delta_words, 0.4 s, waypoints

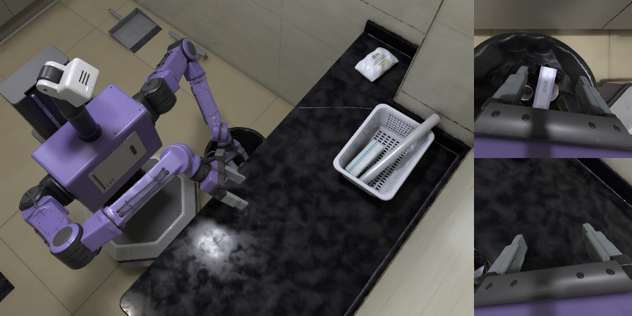R -54 1144 449, 76 61 -22, 7 -42 -91, 94. L -87 1690 774, 32 88 -36, -78 3 -62, 80. Camera 2035, -5 90 44, 100 6 0

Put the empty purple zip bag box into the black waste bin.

R right 0 L left 1 up 11 near 1 ccw 1
